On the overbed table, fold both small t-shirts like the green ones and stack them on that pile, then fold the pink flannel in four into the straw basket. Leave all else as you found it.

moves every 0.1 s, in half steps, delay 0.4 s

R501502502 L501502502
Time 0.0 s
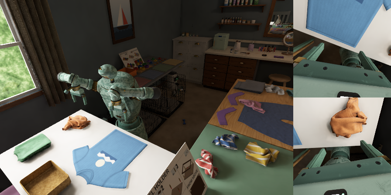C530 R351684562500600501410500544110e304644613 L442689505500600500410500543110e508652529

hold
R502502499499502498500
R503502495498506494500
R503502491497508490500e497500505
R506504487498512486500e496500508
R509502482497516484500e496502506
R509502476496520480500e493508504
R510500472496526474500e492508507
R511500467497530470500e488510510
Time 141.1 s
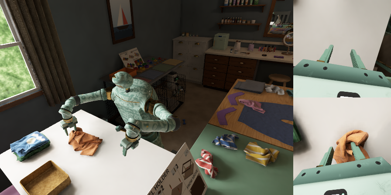C530 R343718510490599507574503568055e336683575 L464692431477596516566504575055e532668459

R495484518493534498500 L477504520496514499500
R495484516495534497500 L477504520496514499500
R495484516495532497500 L477504520496514499500
R495482516493532498500 L477506520496512499500
R495482516494534500500 L477506520496512499500
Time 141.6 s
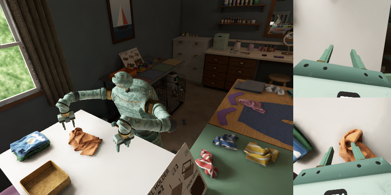C530 R340709514494600504591504541055e334675580 L454694438480597514579508560055e527668458

R495482516496534499500 L477504520496514499500
R497482516495532497500 L476504518496514499500
R495484516495532497500 L478506517496514499500
R495484516493534498500 L477506520496514499500
R495484516493534498500 L477504520496514499500
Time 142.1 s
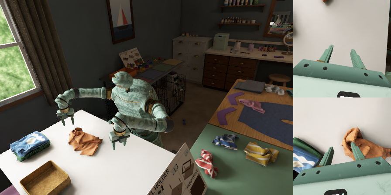C530 R339704518495600501599504514055e334671586 L449694442482598512586509550055e522668457

R493484517496532499500 L477504520496514499500
R495482516496532499500 L479504519496514499500
R497488516495534497500 L480504517496512499500
R499492515496536495500 L484504516498510501500
R499494515498536492500 L484504516498510501500
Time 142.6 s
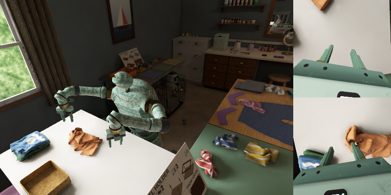C530 R337700522497600497598503483055e333667592 L442695447485598510592510538055e516668456

R500494515498536492500 L485506513497510499500
R499496515496536495500 L485506513497510499500
R499496515496536495500 L485504513497510499500
R500494515498536494500 L484504516497510499500
R500494515498536494500 L484504516498510501500
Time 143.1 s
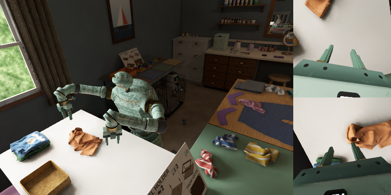C530 R337697526500600494588497452055e334665597 L437696451486599509595511528055e512668455

R499496515498536494500 L486504515498510501500
R499496515496536495500 L485504513497510499500
R499496515496536495500 L485504513497510499500
R499494515498536492500 L484504516497510499500
R500494515498536492500 L484504516498510501500
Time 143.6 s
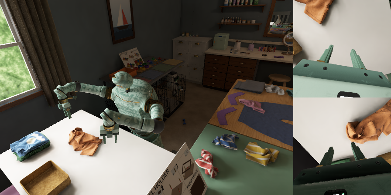C530 R336695529503600491566492426055e334664603 L433697455488599509598510519055e507668455

R499496515496536495500 L485504513498510501500
R499496515496536495500 L485504513497510499500
R499494515498536494500 L485504513497510499500
R499494515498536494500 L483504514497512499500
R500496513498534494500 L485504513498510501500
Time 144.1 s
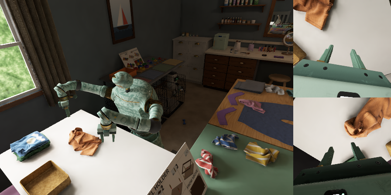C530 R336693533505599487537486408055e334663608 L429698458489599508599510510055e503668456

R501498510499522496500 L492502509498506501500
hold
L501502502
hold
hold
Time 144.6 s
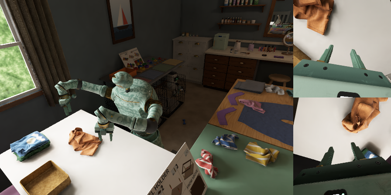C530 R336692536505599484508483402055e335663613 L425698461491599506600509501055e498668456

hold
R512504490500514500500
R523508480499528498497
R531508478501534497500
R531508478501534497500
R529510478501536497500
R529510478499536498500
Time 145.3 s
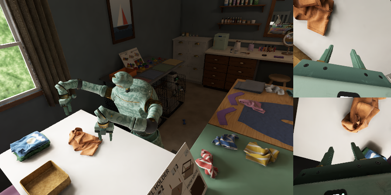C530 R337692535505599483501483401055e335662612 L425698461491599506600509501055e498668456

R529508478499534498500
R529508478501534497497
R529508478501534497500
R529508478501534497500e511472475
R529508478501534497500
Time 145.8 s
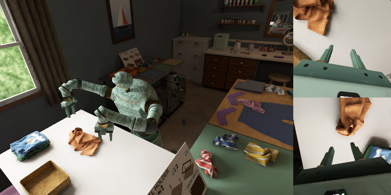C530 R345694528501599484466485407052e336658606 L425698461491599506600509501055e498668456

R531508478499534498497
R531510478499534498500
R529510478501534497500
R529508478501534497500
R528510476499534498497
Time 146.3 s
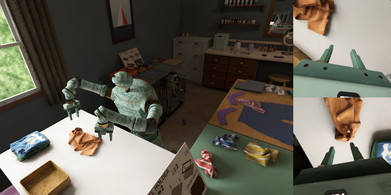C530 R352696522499599485440487421046e338652599 L425698461491599506600509501055e498668456

R524516478497534503500
R523524480497536509500
R521526481497536511500
R521526481498534513500
R521526481496534514500e522484457
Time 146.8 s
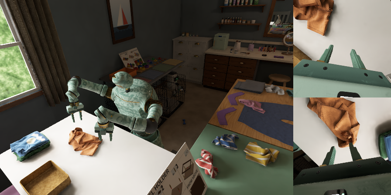C530 R360698516495599487418489444043e341647591 L425698461491599506600509501055e498668456

R520526479496536514496e517494455
R520526479495536512500e523492453
R521526481495536512494e531484452
R521526481495536512500e537480452
R520526479496536514500e542480449
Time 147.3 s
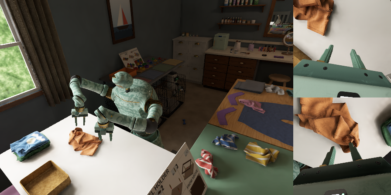C530 R365705510480597489406478473043e347643580 L425698461491599506600509501055e498668456

R520526479496534514500e536494449
R519524481497532511500e534502449
R512518490498520507500
hold
hold
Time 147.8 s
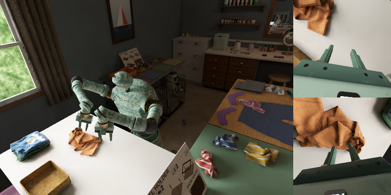C530 R370712504466594495406466506037e356640566 L425698461491599506600509501055e498668456

R501500502
R500504500500500500497
R496516501
R488530502
R484536501
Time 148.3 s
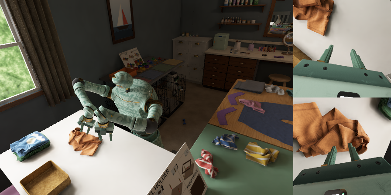C530 R372715502461592499409462517037e359640561 L425698461491599506600509501055e498668456

R484538501500500500496
R485536500
R486534502
R492522502
R498510501
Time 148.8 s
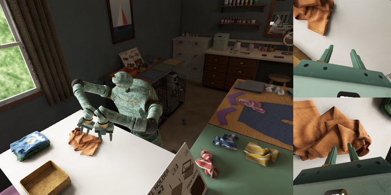C530 R369721502461592499409462517030e357644560 L425698461491599506600509501055e498668456

hold
R501500502500500500493
hold
hold
R500502500500500500497
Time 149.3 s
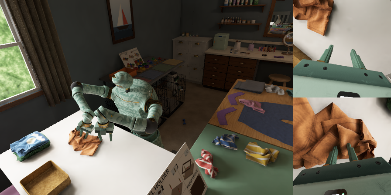C530 R367726502461592499409462517030e355647560 L425698461491599506600509501055e498668456

hold
hold
R503502501500500500494
hold
hold
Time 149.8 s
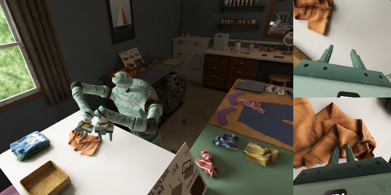C530 R367726502461592499409462517020e355647560 L425698461491599506600509501055e498668456

hold
R500500500498500501494
hold
hold
R501502502500500500497
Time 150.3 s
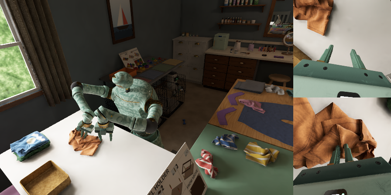C530 R367726502461592499409462517014e355647560 L425698461491599506600509501055e498668456

hold
hold
hold
R499498503499498498497
R496486508500494494500
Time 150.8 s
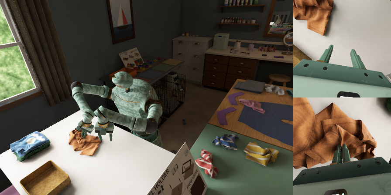C530 R367726502461592499409462518005e355647560 L425698461491599506600509501055e498668456

R492474513499490490500
R490470516498488488500
R490470516498488488500
R490470514501488489500
R492472513501488489500
R495484510
R497496505499498498500
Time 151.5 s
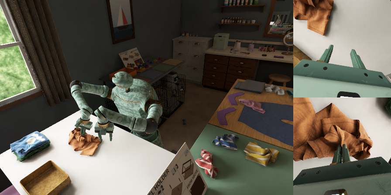C530 R366720505469595495405470511004e349647569 L425698461491599506600509501055e498668456

hold
hold
hold
hold
hold
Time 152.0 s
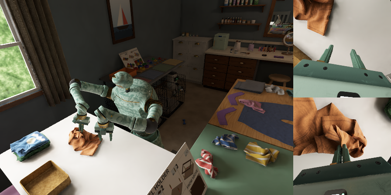C530 R364716507475597492403475505004e346647574 L425698461491599506600509501055e498668456

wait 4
R499498504501496496500 L477520505498504501497
R497496505500492494500 L452540509496506501500
R494498506500490494500 L441550513496508499500
R494498506500490494500 L441548513496508499496
R496496508499490492500 L443546512496508501500
R496496508499490492500 L441548513494508502500
R496498506502490493500 L441548513494508502500
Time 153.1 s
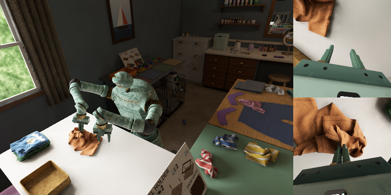C530 R363715508479597492402479501004e345648576 L417705463491599505600509497052e491672456

R494498506502490493500 L445548511496508501500
R496498506500490494500 L463550508498506501500
R497498505500490494500 L480552504498504501497
R497496505502488493500 L490552501498504501500
R497496505502488493500 L492550502498504501500
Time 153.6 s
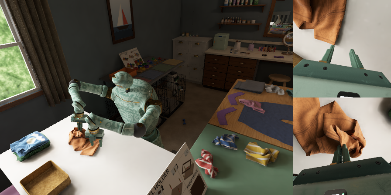C530 R362714509485598491401485492004e342651580 L403716465492600502599509490048e476681460

R497500505500492494500 L494538502
R499500503501496496500 L498526501500502500500
L502518499
R503500501499498498500 L502516499500500500493
R501502502499498498500 L498510501
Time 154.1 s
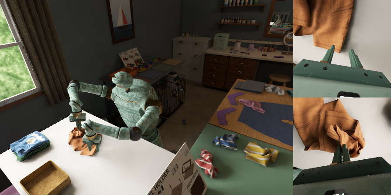C530 R361713510493599490402491483004e340654583 L398729466492600501599508485045e473689462

L495504504500500500493
L494502502
L494502502500500500493
L492502502
L492502502498500501493
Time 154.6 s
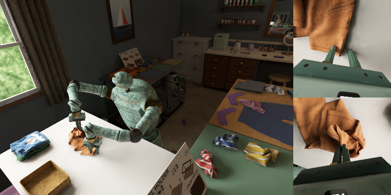C530 R360713510495599490402493481004e339654584 L397733466492600502599508485031e472692462

L494500502
L494502502500500500493
L494502502
L494502502500500500496
L494502502
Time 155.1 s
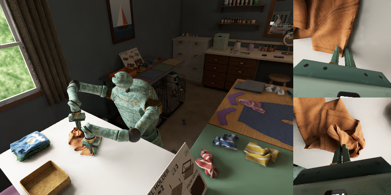C530 R360713510495599490402493481004e339654584 L396733467492600501599508485017e471691463

L494502502500500500497
hold
R501500502500498500500 L499500503
R499496504501494497500 L501488502500496500500
R496492506501488497500 L501474502500492500500
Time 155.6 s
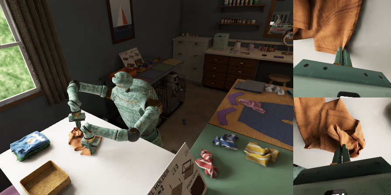C530 R360713510495599490402493481004e339654584 L394733467492600501599508485002e469691464

R494490506501486496500 L500466500500490500500
R494490508501486496500 L502468499500490500500
L503480501
hold
hold
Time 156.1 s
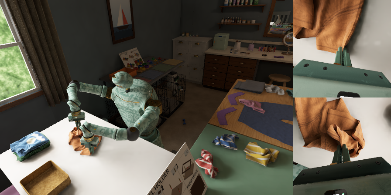C530 R359711511498599490403495474004e339655585 L393728467493600501599508489002e468688464

hold
hold
hold
hold
hold
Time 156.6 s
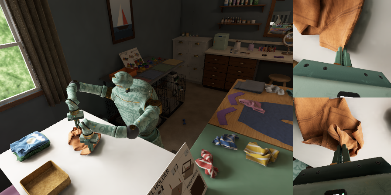C530 R359710512499600490404496471004e339655586 L394726467492600501599508492002e468686464

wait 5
R496488493499492503500 L517480493501488502500
R493474485497484503500 L532460483501478504500
R492468482495480504500 L542450480500474506500
R492470482494482506500 L543452482500474506500
R490472482494482506500 L542452480501474504500
R490470482494482506500 L542452480501474504500
R490470482495482504500 L542452480501474504500
R492468482495482504500 L540452481502474506500
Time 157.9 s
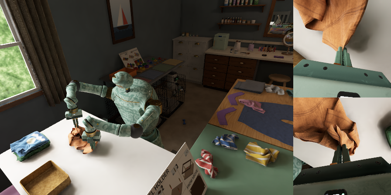C530 R357704508497599487409492460004e339654584 L401716463488599499599512509002e478679460

R491464480492482507500 L535448472499474509500
R491456478488484508500 L530444463497472511500
R490452476486486509500 L528444462496472514500
R490452476486486509500 L526444462496472514500
R491452478488484508500 L527442460496472514500
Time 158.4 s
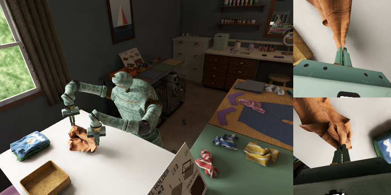C530 R354695503496598481417486446004e340653583 L411703457483598497593517533002e490671457

R489452478488484508500 L526442458496472514500
R488452476487486511500 L527444460496472514500
R488454476487486511500 L527444460496472514500
R489454478488486508500 L529442459494472514500
R488452476488486508500 L527442460494474514500
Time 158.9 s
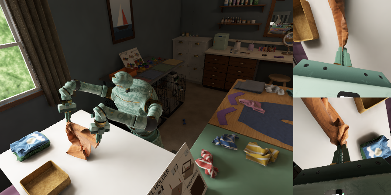C530 R351682496492595468427473438004e342651581 L418687446472595488579530554002e500664457

R486448475487492511500 L518440458492480515500
R483446472487498511500 L509438455490484516500
R480444471485500513500 L504440455490486514500
R480444471485500513500e520476485 L502438455488488514500
R480442471485502511500 L503438457488488514500
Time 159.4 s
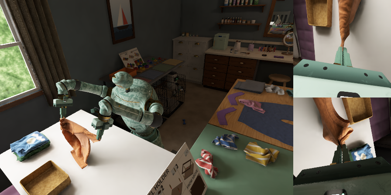C530 R348669489490589456437460434004e344649578 L424671435463590477559542569002e506658458

R480440471485502511500 L505438456488488514500
R480442471485502513500 L504436455486488515500
R478442471485504513500 L504438453486486515500
R476442472485504513500 L506436452488486514500
R478446476487502513500 L507442456487486513500
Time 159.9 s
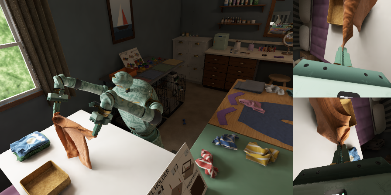C530 R344653480483581445441446439004e349644573 L424654424454582466545555571002e504654460

R481466487 L507464470490490507500
R487488500497504505500 L508488487
hold
hold
hold
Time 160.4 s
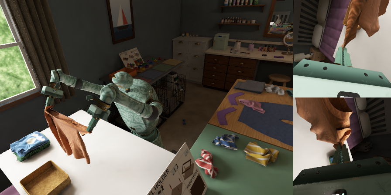C530 R341640472477573436446435446004e354641567 L424640414448573455531565569002e500649463

hold
hold
hold
hold
hold
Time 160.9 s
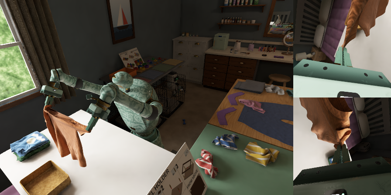C530 R341639472476573435446435446004e354641567 L424639414448572454531566569002e500649463

hold
hold
hold
hold
hold
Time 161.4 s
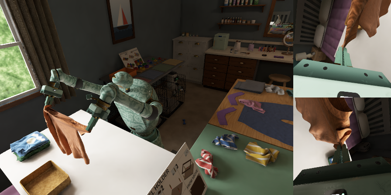C530 R341639472476573435446435446004e354641567 L424639414448572454531566569002e500649463

hold
hold
hold
hold
hold
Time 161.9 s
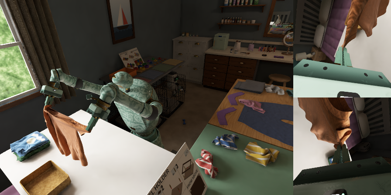C530 R341639472476573435446435446004e354641567 L424639414448572454531566569002e500649463

hold
hold
hold
hold
hold
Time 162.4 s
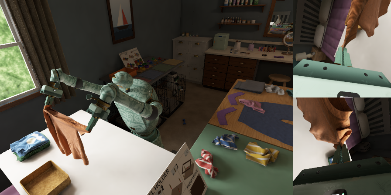C530 R341639472476573435446435446004e354641567 L424639414448572454531566569002e500649463

hold
hold
hold
hold
hold
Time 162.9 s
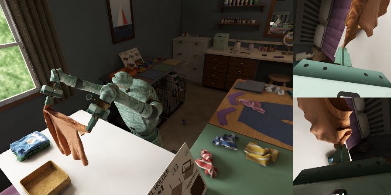C530 R341639472476573435446435446004e354641567 L424639414448572454531566569002e500649463

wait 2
R487512492492508509500 L498512486489494506500
R488524481483508514500 L489524478482492510500
R496536493 L499536490
R502540514501504502500 L513542508497498499500
R509540527506502498500 L521542519503500495500
R510544530508502498500 L523546520506500494500
R514552537510500497500e482504535 L528552529508500493500
R519558546511500494500 L535558537508500491500
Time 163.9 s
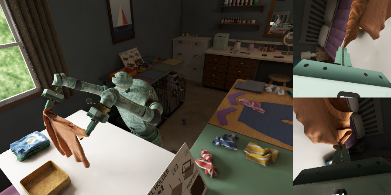C530 R341645470471567431449429452004e350645570 L422645413446566448526572565002e505655459

R525558553511500494500 L539560544510502491500
R525560553511500494500 L539560544510502491500
R525560553513500494500 L539562542510500491500
R525560553513500494500 L537562545510500491500
R525560553513500496500 L537560545510502491500
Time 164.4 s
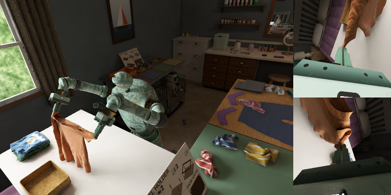C530 R347658479476572435447434447004e344648578 L429658422448572454530566569002e515661458

R526562555513500494500 L539560544510502491500
R525560553513500494500 L539560544510502491500
R525560553513500494500 L539560544509502489500
R527562552513500496500 L537560545509502489500
R527562552513500496500 L537562545512500490500
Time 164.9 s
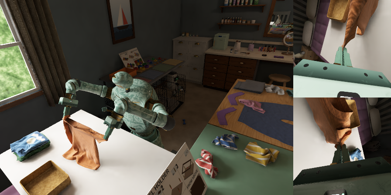C530 R356673491482579441444443440004e340652587 L437673434451578462535558573002e527666458

R525562553515500493500 L539562544513502487500
R525560553517498493500 L539560544514504485500
R527560552518498492500 L537560545514502485500
R527562552520498491500 L537560545514502485500
R528562554520498491500 L539560544514504485500
